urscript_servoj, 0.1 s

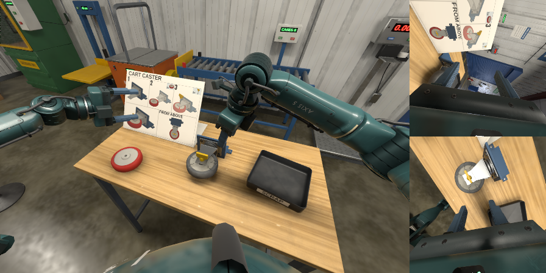R joints 77 20 -67 99 -106 99 13, 471 -19 231, 16 16 -97, 85 -52 6, 50. L joints 57 76 -63 98 -36 27 24, 559 298 269, 68 -68 -28, 19 -20 96, 80. Torso joints 466. Base. Head 6 42. Camera 112 9 551, 74 8 -67, 11 -99 0
servoj([1.3481, 0.3541, -1.1630, 1.7225, -1.8536, 1.7196, 0.2329]) # right
rq_move(139) # right
servoj([0.9983, 1.3320, -1.0991, 1.7180, -0.6366, 0.4705, 0.4114]) # left
rq_move(70) # left
set_torso([0.466])
set_base([0.000, 0.000, 0.0000])
set_head([0.1071, 0.7307])

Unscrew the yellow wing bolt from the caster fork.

servoj([1.3495, 0.3153, -1.1852, 1.6660, -1.8563, 1.7147, 0.1867]) # right
servoj([1.0178, 1.3461, -1.1226, 1.7103, -0.7226, 0.5250, 0.3879]) # left
set_head([0.1048, 0.7304])
